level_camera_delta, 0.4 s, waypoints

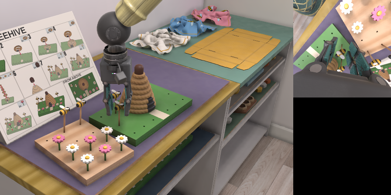R -55 542 907, 6 100 0, -100 6 6, 37. Camera 1414, 2 49 87, 100 -5 0

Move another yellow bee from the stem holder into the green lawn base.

R482463497499516501499
